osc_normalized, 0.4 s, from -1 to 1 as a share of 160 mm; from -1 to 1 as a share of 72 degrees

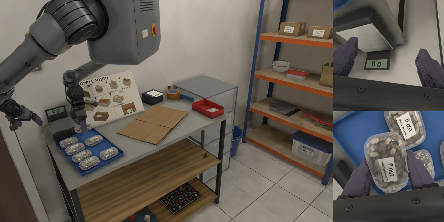R 370 -116 91, 0 0 -100, -69 72 0, 55. L 587 10 163, 18 -55 -82, 95 31 0, 94. Base. Camera -379 809 714, 25 -86 -44, -96 -26 -3

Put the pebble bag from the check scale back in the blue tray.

[-0.598, 0.232, -0.038, -0.001, 0.001, 0.199, 0.14, 0.000, 0.000, 0.000, 0.000, 0.000, 0.000, -1.00, 0.000, 0.000, 0.000]
